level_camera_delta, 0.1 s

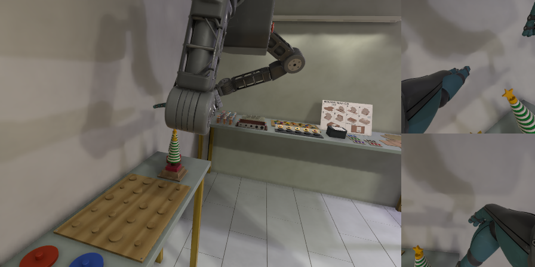R -29 214 1154, -44 79 -42, -86 -24 45, 96, tips 15 -12 123, 21 106 124, 4 106 125, -13 107 122. L -107 244 914, -42 88 22, 79 47 -39, 29, tips 57 -103 74, 26 -143 97, 4 -152 103, -18 -144 98. Base. Camera 479, 2 30 95, 100 -7 0

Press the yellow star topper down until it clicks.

R500500500 L500529500500500500499t499499500i500500500m500499499r500500500 B500500500
